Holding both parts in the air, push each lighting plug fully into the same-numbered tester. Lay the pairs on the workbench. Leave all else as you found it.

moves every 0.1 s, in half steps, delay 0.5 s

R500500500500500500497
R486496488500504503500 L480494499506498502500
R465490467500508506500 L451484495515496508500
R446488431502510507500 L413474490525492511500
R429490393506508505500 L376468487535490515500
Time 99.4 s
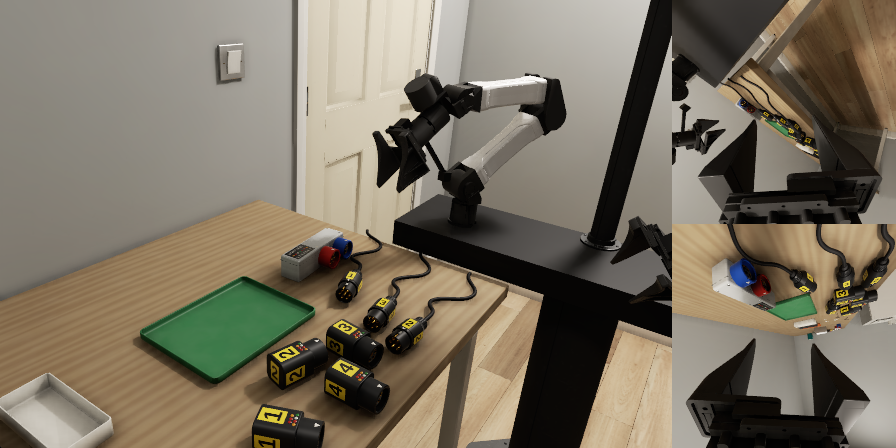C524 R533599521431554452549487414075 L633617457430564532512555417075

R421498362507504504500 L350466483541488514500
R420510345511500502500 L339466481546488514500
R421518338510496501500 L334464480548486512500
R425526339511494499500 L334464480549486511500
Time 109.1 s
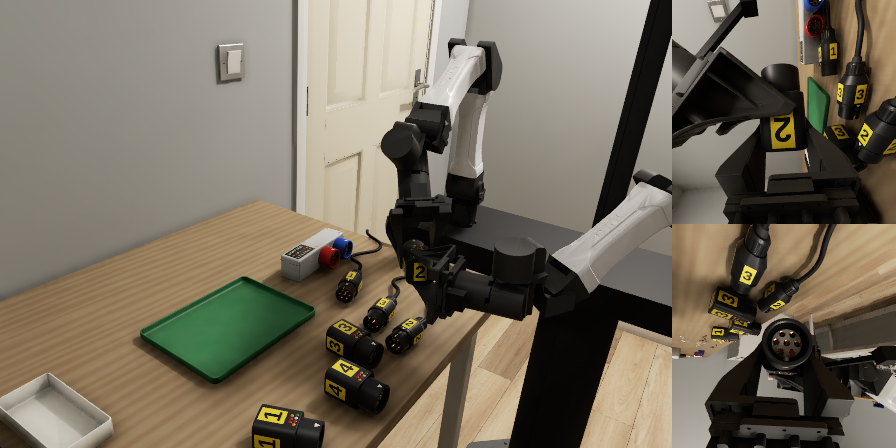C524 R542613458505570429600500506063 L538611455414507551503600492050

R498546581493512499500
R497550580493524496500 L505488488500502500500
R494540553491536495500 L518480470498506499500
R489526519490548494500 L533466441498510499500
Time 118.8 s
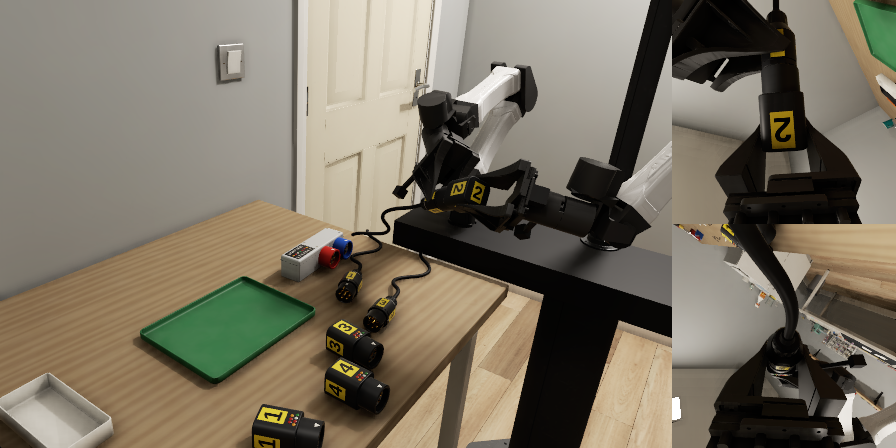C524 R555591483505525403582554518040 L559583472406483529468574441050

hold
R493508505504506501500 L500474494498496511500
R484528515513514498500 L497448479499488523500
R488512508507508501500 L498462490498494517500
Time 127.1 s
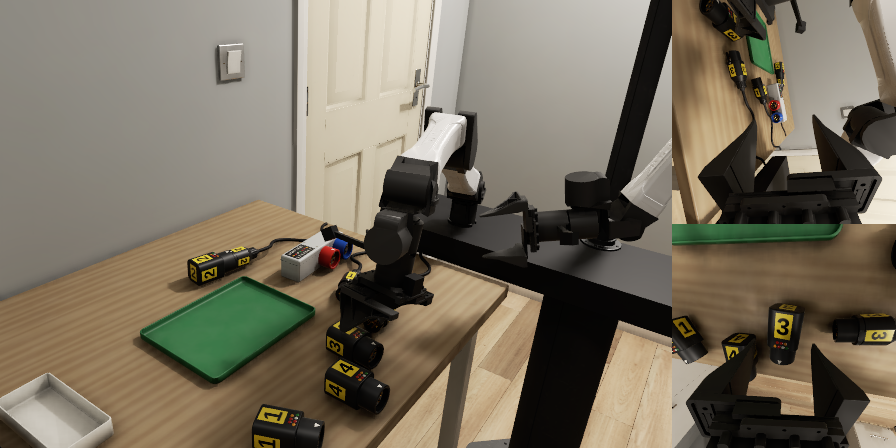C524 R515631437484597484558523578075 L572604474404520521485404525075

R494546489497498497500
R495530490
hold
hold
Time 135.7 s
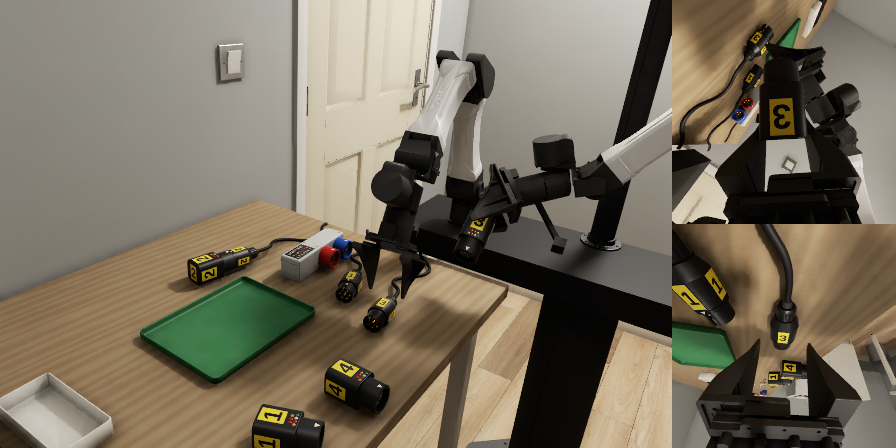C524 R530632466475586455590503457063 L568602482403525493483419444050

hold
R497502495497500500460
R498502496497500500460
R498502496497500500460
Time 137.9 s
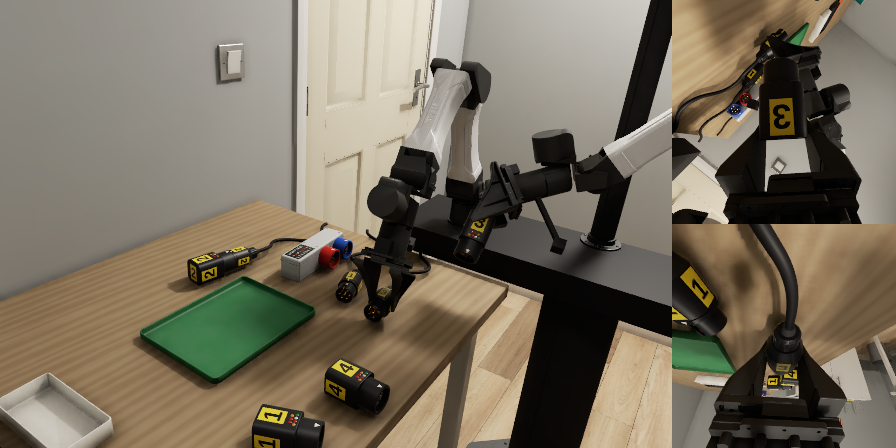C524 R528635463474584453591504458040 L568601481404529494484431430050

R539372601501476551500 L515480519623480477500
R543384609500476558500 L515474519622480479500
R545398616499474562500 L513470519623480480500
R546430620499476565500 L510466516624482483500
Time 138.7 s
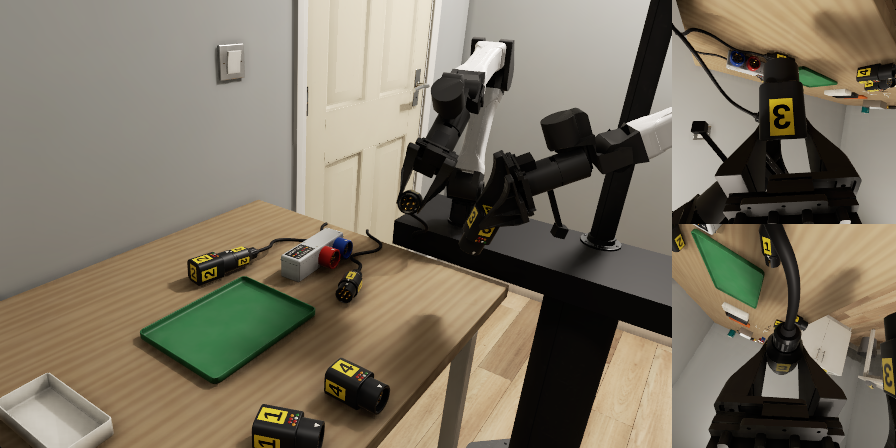C524 R540592484453562437588539473040 L570597478410543511501526404050

R516534573503494540500 L500450506617482491500
R510528559502498534500 L502454501609482491500
R505522549500502527500 L499458502597484492500
R500518543500504524500 L492466509578484496500
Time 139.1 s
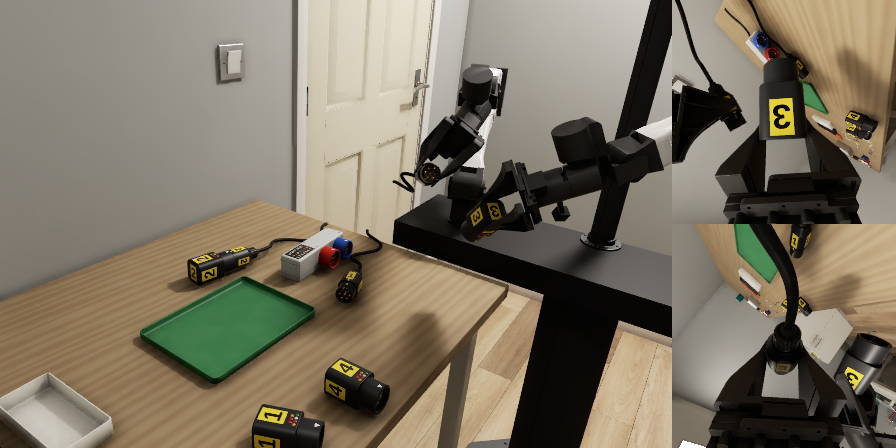C524 R549585501447542427576561480040 L572595477412542523515571431050

R497514537502508523500 L486474522557486499500
R495512533501506520500 L484478531536492502500
R493508529501508520500 L481480534519496506500
R492506525498508517500 L483482522
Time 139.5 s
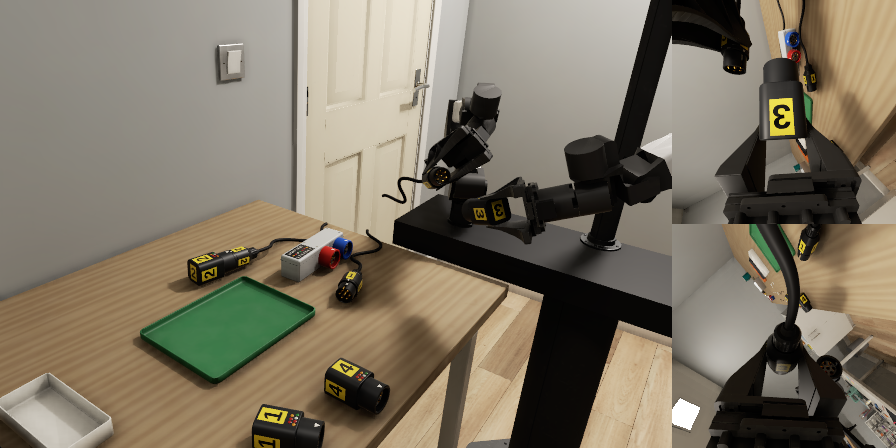C524 R555590510447531421566573483040 L573593476412535533528593475050

R493504520500508516500 L487484512
R493500518498508514500
R491496516497508513500
R492494512495506514500
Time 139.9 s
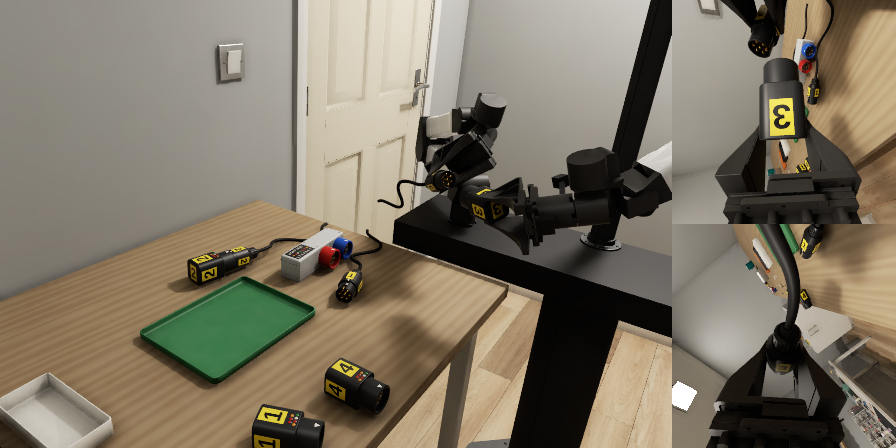C524 R558593513448526419561578486040 L572592479412530536532595501050

R495494509495506514500
R500492503498502514500
R504492495500502516500
R506492490504500517500
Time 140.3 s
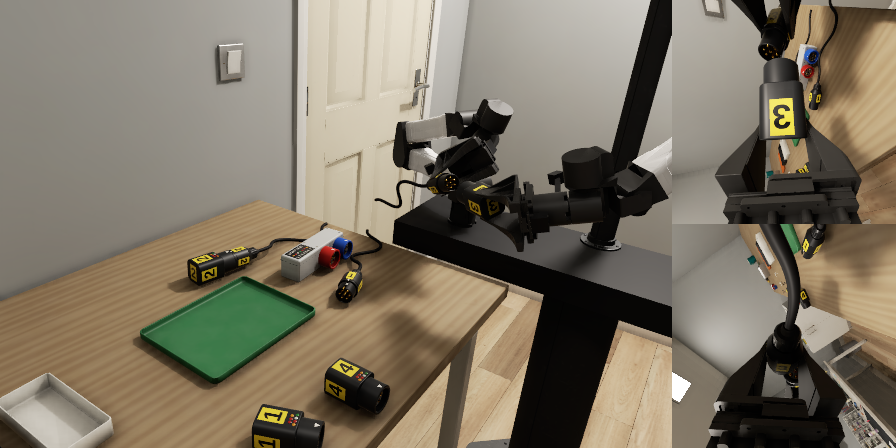C524 R559595514448524418557582488040 L571592481411529537532595503050

R508494485507498517500
R509494481507498517500
R509494481507498514500
R510496479507496514500
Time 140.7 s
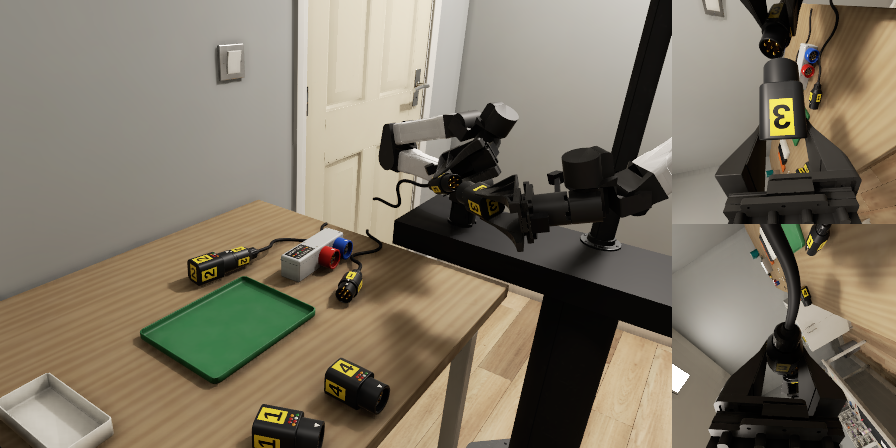C524 R561595513449521417553584489040 L571592481411529536532595503050

R509496481506498511500
R506496484505498510500
R506496487505498507500
hold
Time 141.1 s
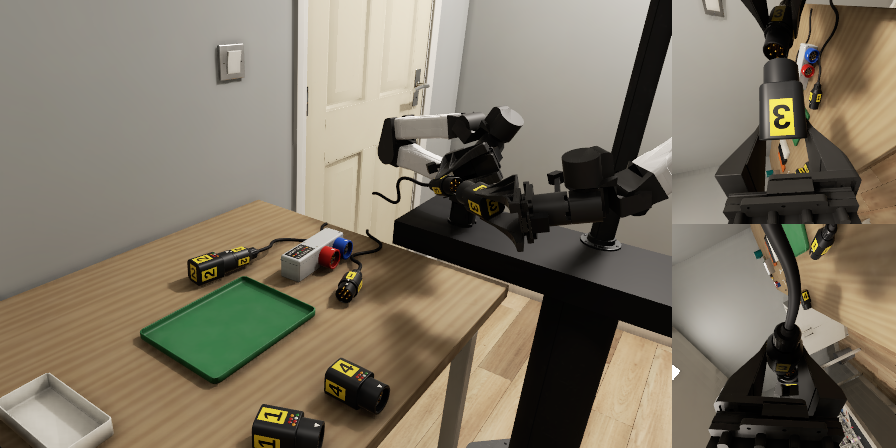C524 R561594512447520418545589492040 L571592481411529536532595503050

R504498493
hold
hold
R500496500500502503500
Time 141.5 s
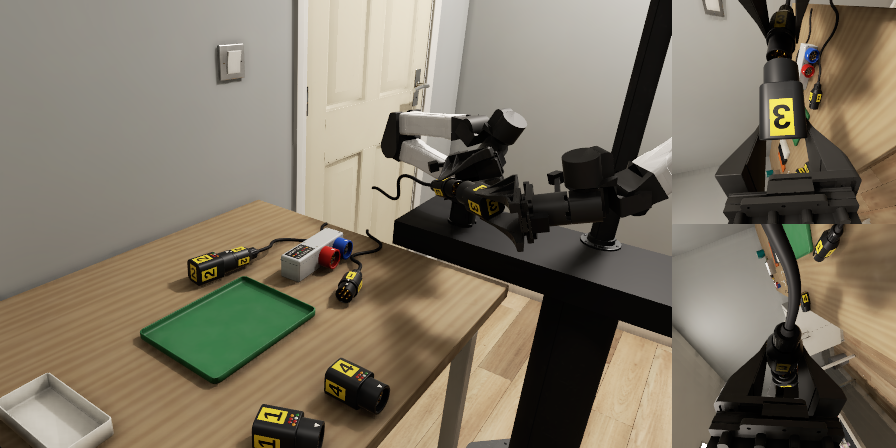C524 R562595510446520418540592496040 L571592481411529536532595503050

R499492502500504503500
R499490502503506505500
R499488502503508505500
R500488500505506507500
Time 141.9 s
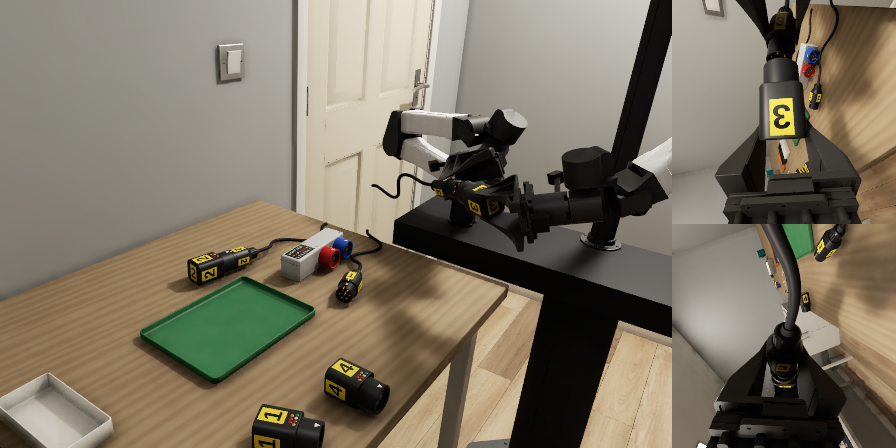C524 R562594509446521419539592497040 L571592481411529536532595503050

R500490500505506507500
hold
R497494500502504507500
R497494500502504507500
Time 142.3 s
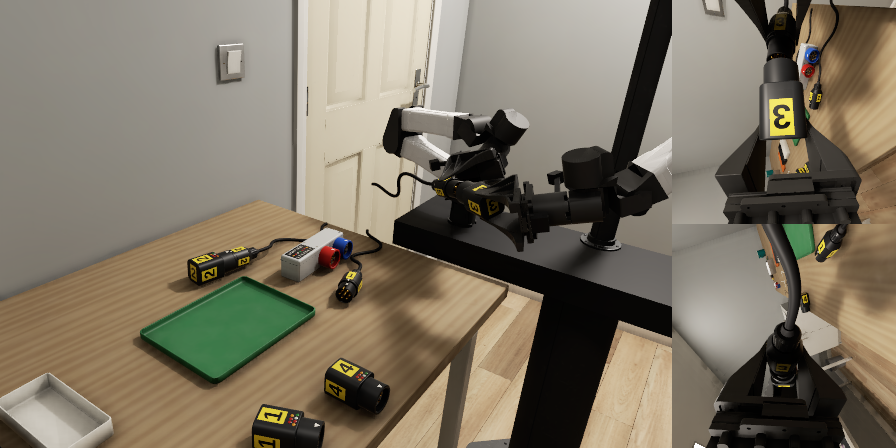C524 R562594509446522419538592499040 L571592481411529536532595503050

hold
R499492502
hold
hold
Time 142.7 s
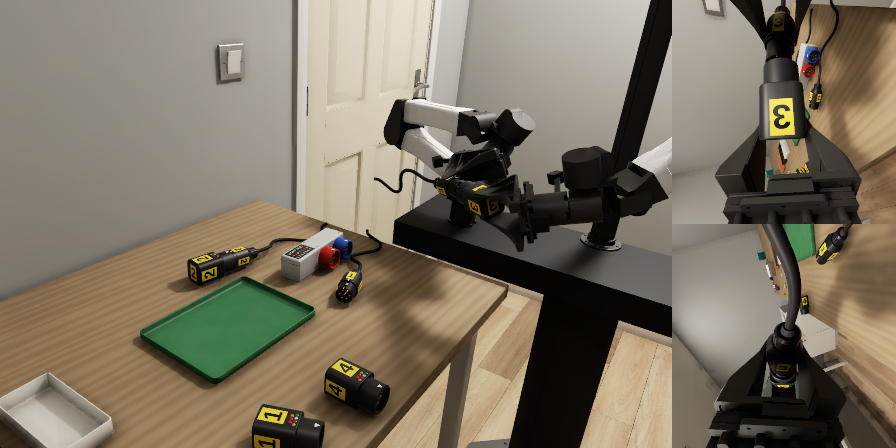C524 R563594508444523420536593501040 L571592481411529536532595503050

hold
hold
R495494503
R496494502500504503500
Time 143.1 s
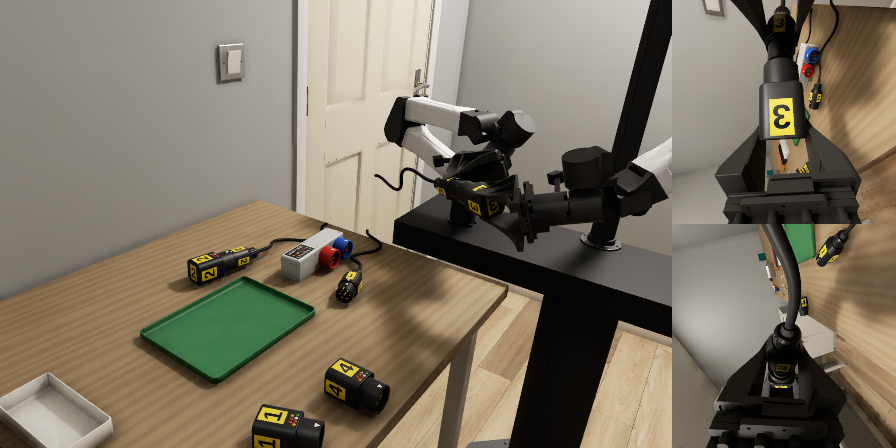C524 R563594508443523421534594503040 L571592481411529536532595503050

R498494499503502505500
R502492494508502509500
R505490491512504511500
R506488487514504512500
R509492481508502507500
R511496475502498501500
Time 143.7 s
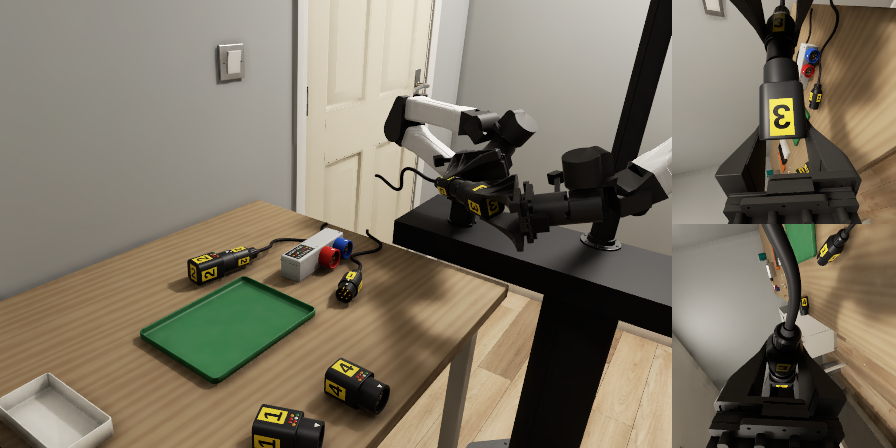C524 R563593508443523421534594503040 L571592481411529536532595503050

R514498472497496495500 L496486502503500505500
R517500472 L498486506503504505500
R515502476497492492500 L499486510
R514502483 L499484513503506505500
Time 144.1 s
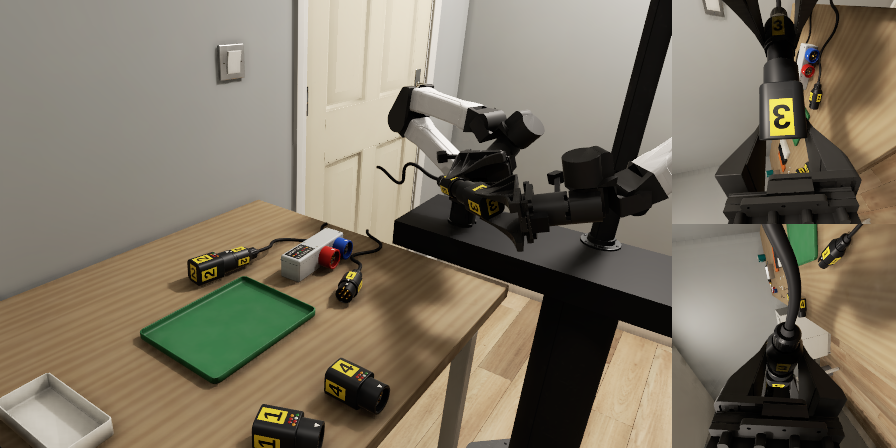C524 R564593506441525423530595509040 L571592481411529536532595503050

hold
R512502489500494494500
hold
hold
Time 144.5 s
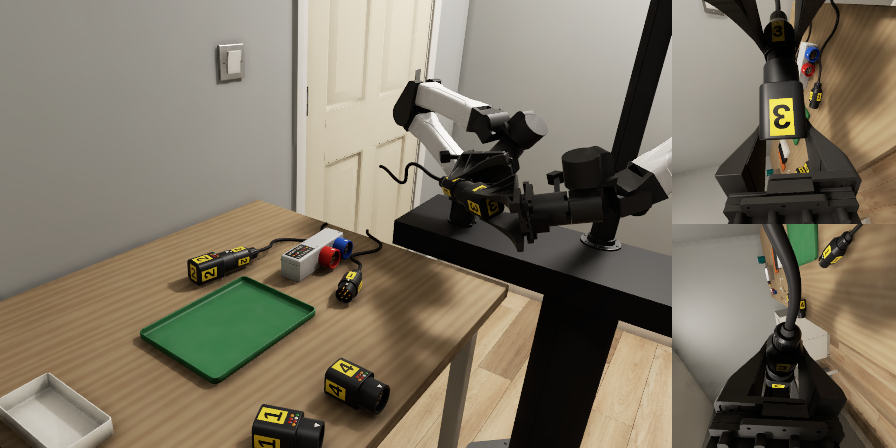C524 R565592504441525423529595509040 L571592481411529536532595503050

R531500471493484483500 L509480535508516507500
R553496451487472473500 L518478561510528506500
R576492431480460462500 L530474587516540506500
R598486415474450451500 L543470609519552506500
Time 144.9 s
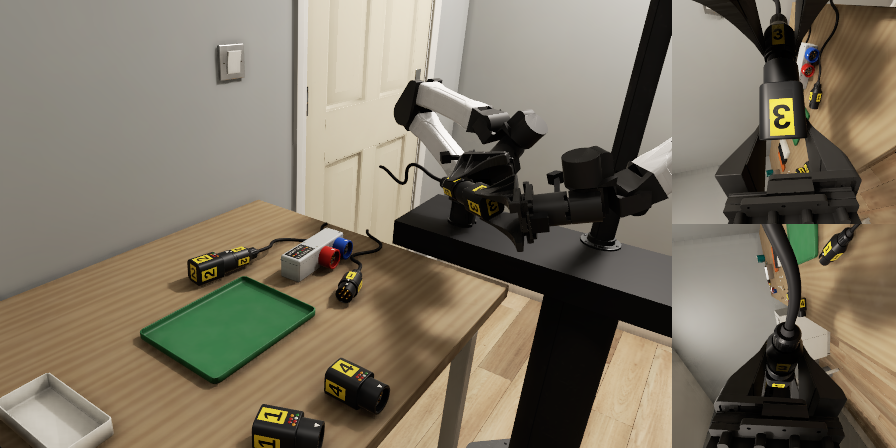C524 R566592503442526423530595509040 L571592482411529536532595503050

R614480406471444442500 L554468621520560507500
R632476397466434436500 L564466633522566506500
R644470392463428430500 L573464641522572506500
R657462387458422423500 L584460650524578505500
R670454381456414419500 L593460655527586505500
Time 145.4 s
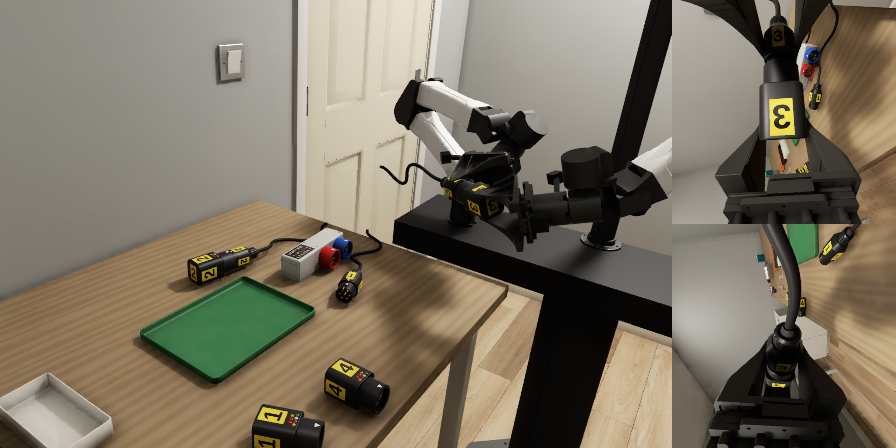C524 R566592502443525422530595509040 L571592483412529537532595503050

R500500500500500500500 L500500500500500500500
hold
hold
R500502500
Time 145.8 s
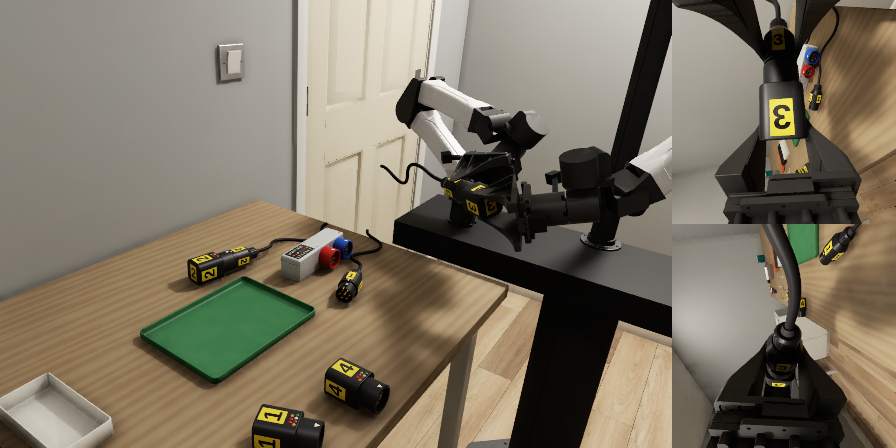C524 R567592501444524421530595508040 L571592486413528539532595503050

hold
hold
R497494500502500507500 L501494508502502501500
R484488512507506519500 L494492489500492503500
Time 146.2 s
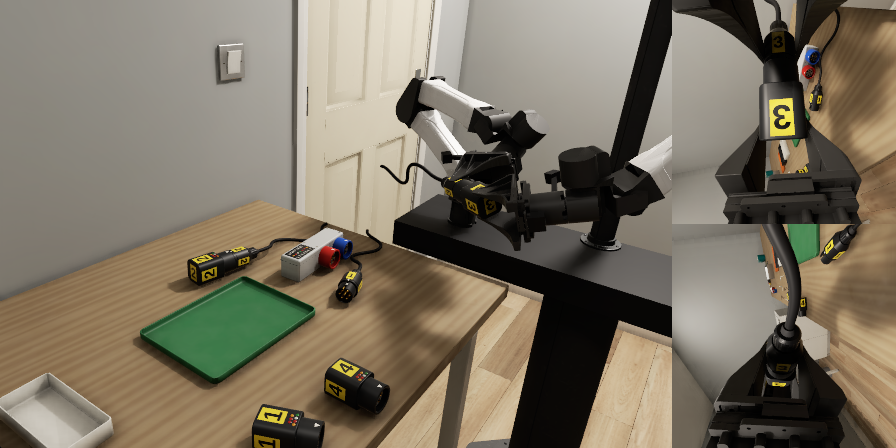C524 R567591501444524421530595508040 L571592485412529538532595503050

R485488511 L494492492500494503500
R497490500503500508500 L498490509503502503500
R504492495502496504500 L501490517503506503500
L504492520
R504496495
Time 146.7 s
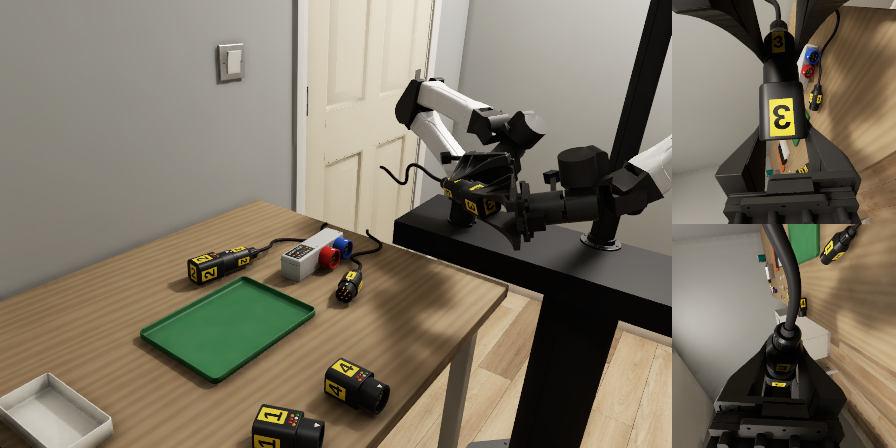C524 R566592502442525423529595509040 L570592484411529536532595503050

hold
hold
L504492514504506501522
hold
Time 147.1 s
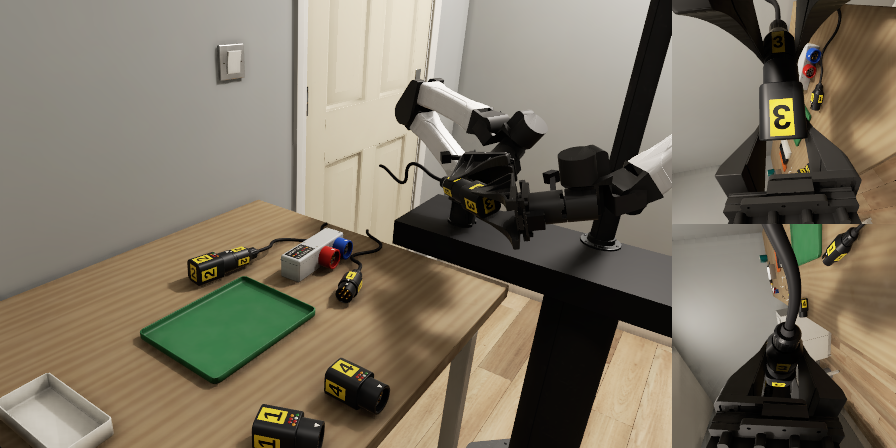C524 R565592502441524423528596509040 L570591484411528536531595503050

hold
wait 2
L498500496500504500500
R501494498 L496510483497510500500
L507526464493520502500
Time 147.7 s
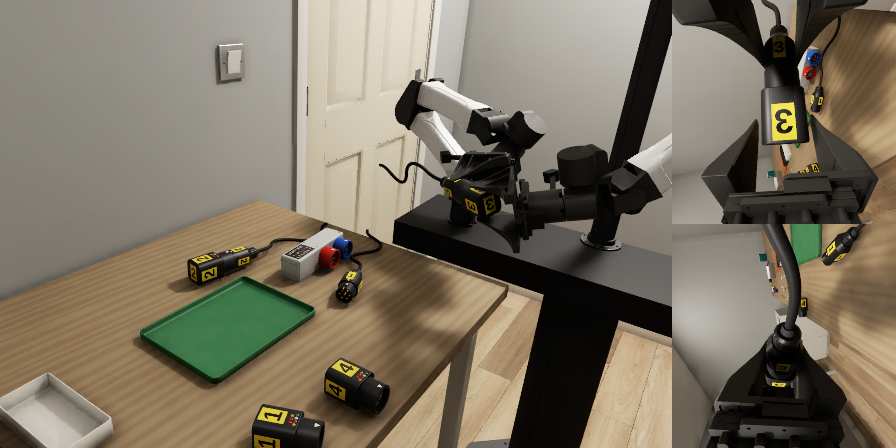C524 R566592502442525423527596510040 L570591485411528537531595503072

L532548445487532502503
R497498500504500501500 L556566445485544505500
R490504502510498501500 L574572461481556510500
R482514505520498496500 L558572485482560511500
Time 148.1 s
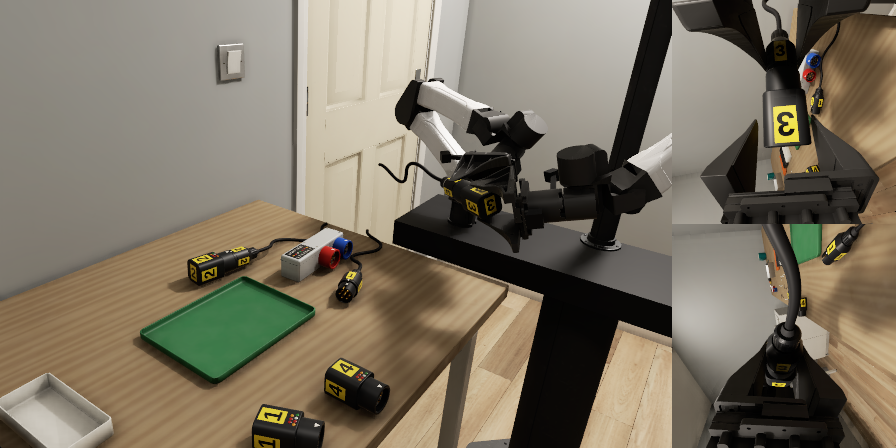C524 R566592502442525422527596510040 L570591485412528538531595503072

R474524509526500488500 L526564504485556514500
R467532514529502482500 L495550514489546512500
R464538517530502475500 L481536513494534510500
R466538521528502471500 L484524510
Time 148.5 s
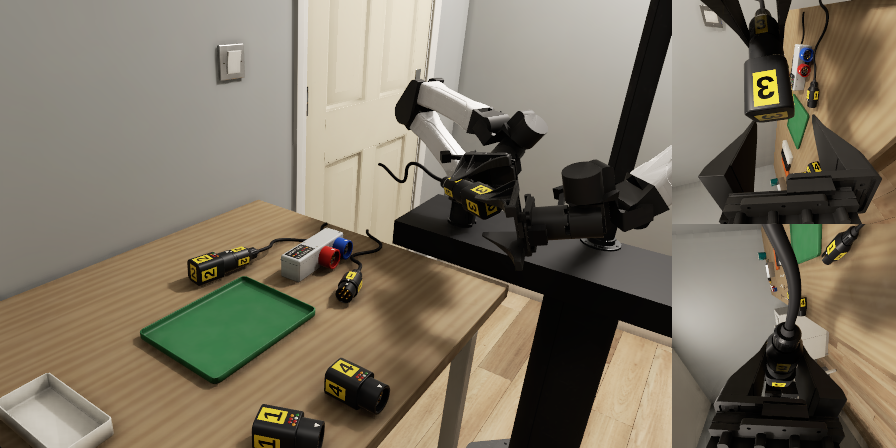C524 R566592502442525422527596511040 L571595476414528542530595498075

R472536523523502467500
R480532523519500463500 L500510506
R489530522513500461500 L503506505500506500500
R495524514508502457500
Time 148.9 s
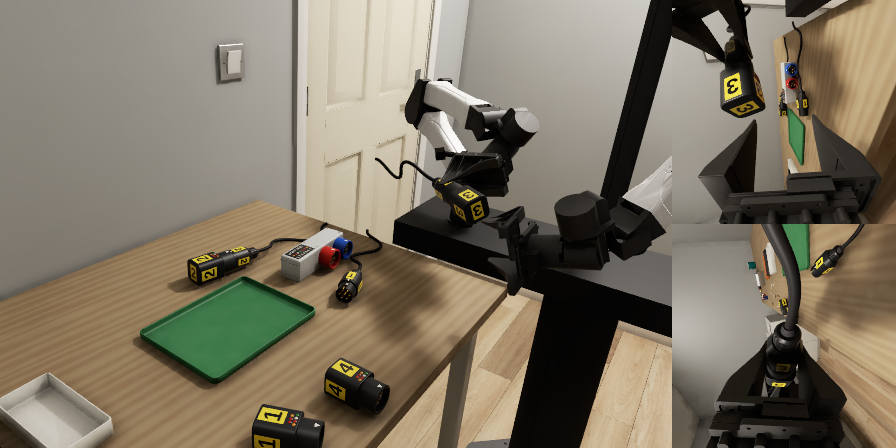C524 R561594504441533427532593516040 L575606473424528559524596484075

R499516504502506452500
R501506487495508451500
R501494469487510454500
R501488453484510457500
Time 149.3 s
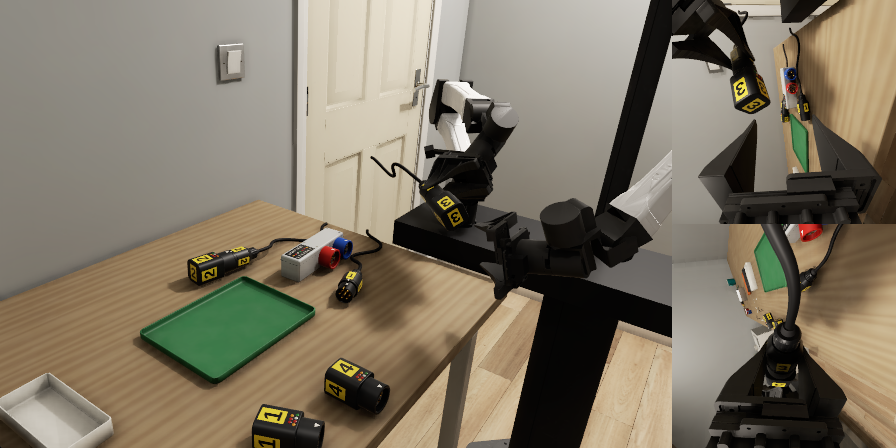C524 R554599509442550436548585522040 L572608473428527564519596481075

R499484443483510461500
R494482434482512463500
R489482424482512466500
R484484409479514466500
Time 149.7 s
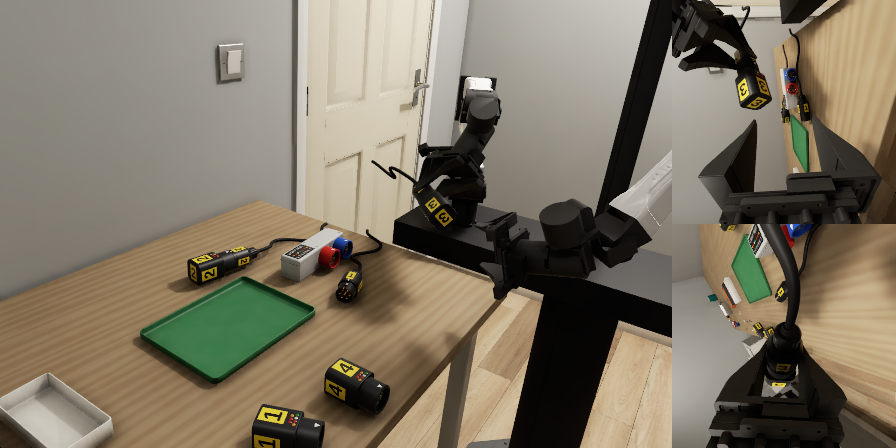C524 R551601511448563442566573520040 L572608473428527564519596481075

R478490391478516465500
R474502371479518463500
R467516352480520459500
R464536341481522457500
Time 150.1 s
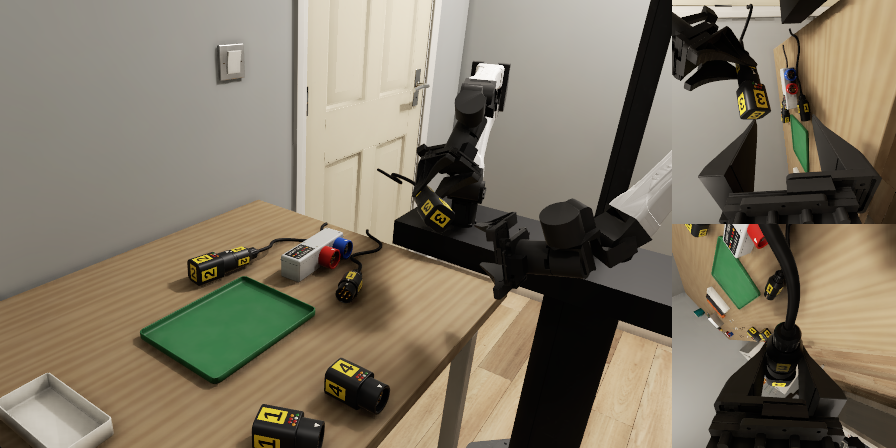C524 R550600507456570443578561514040 L572608473428527564519596481075

R460554335481524457500
R462572342483524459500
R464586352486522461500
R467592368486520467500
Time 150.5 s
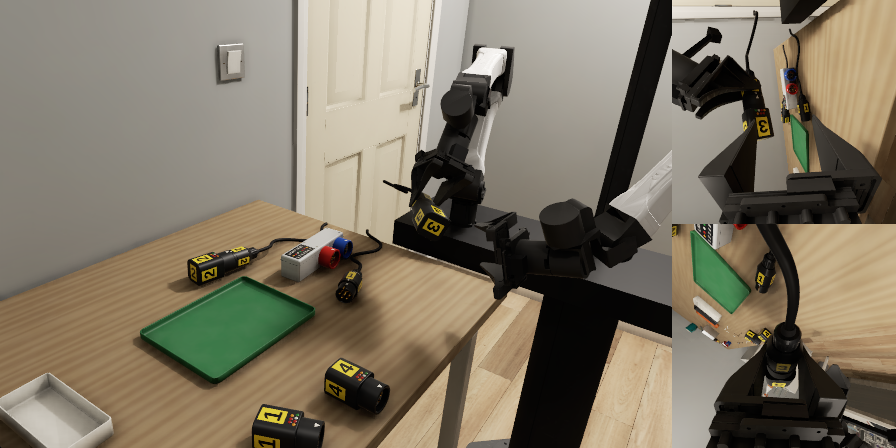C524 R546602494465576445589545506040 L572608473428527564519596481075

R470596386488518474500
R474594411489514480500
R478590433491512486500
R484580454491508492500
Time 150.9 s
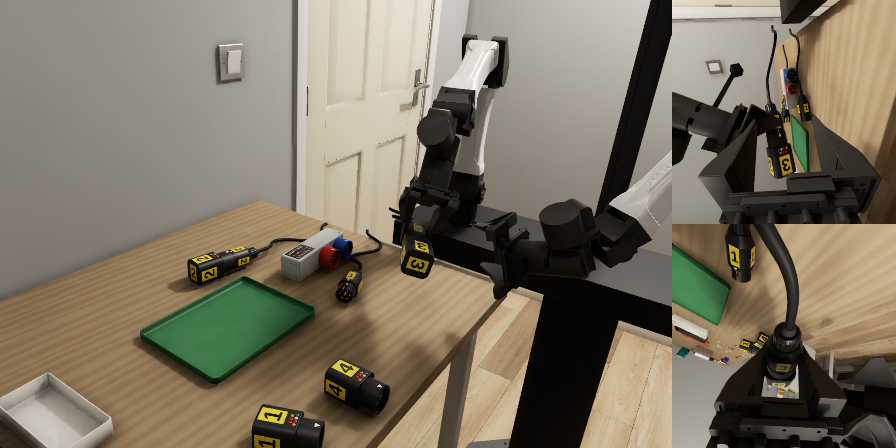C524 R541610476475581447596527496040 L572608473429527564519596481075

R489568470
R492554479491502498500
R496544489493500499500
R496528489494500500500
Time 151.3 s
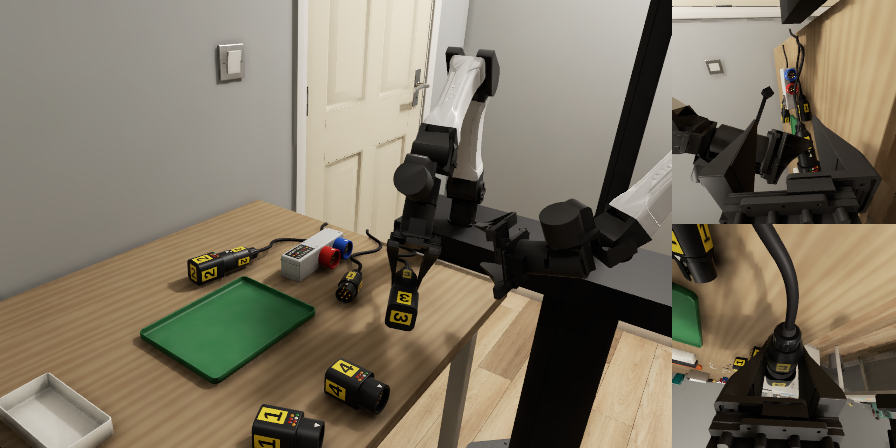C524 R537627461483585450598512488040 L572608473429527564519596481075

hold
hold
hold
R500504497498500499518
